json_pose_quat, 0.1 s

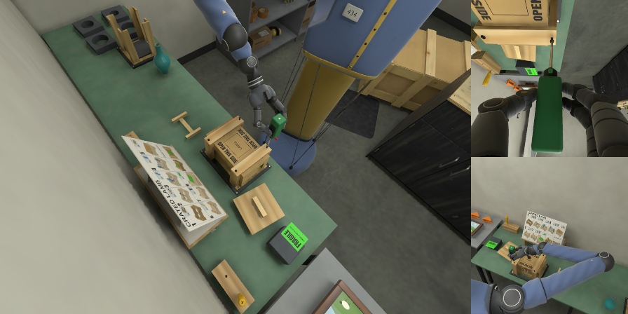R 609 -128 343, 33 70 -64, -90 43 0, 36, tips 0 -30 176, 15 29 178, -15 29 177. Base. Camera 1121 -84 1059, -40 -15 -90, -47 88 6
{"arm": {"position": [0.609, -0.128, 0.343], "rotation": [0.359, -0.484, 0.765, 0.227], "gripper": 0.036, "thumb": [0.000, -0.030, 0.176], "index": [0.015, 0.029, 0.178], "middle": [-0.015, 0.029, 0.177]}, "base": [0.000, 0.000, 0.000]}

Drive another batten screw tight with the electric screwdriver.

{"arm": {"position": [0.608, -0.128, 0.337], "rotation": [0.357, -0.484, 0.766, 0.226], "gripper": 0.021, "thumb": [0.000, -0.008, 0.168], "index": [0.015, 0.012, 0.172], "middle": [-0.015, 0.012, 0.172]}}
